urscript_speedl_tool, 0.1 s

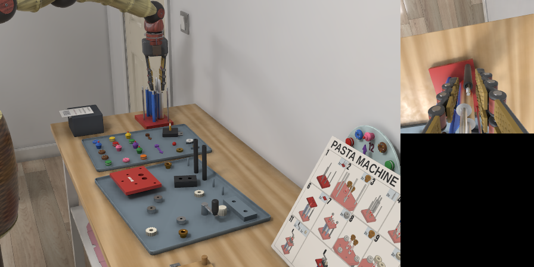R -177 614 2055, 0 100 0, 97 0 25, 26. Base. Camera 745, 0 37 93, 100 1 0

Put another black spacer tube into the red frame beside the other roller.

speedl(in_tool([-0.006, -0.005, -0.168, 0.00, 0.00, 0.00]), a=5)
rq_move(205)
set_base([0.000, 0.000, 0.00])
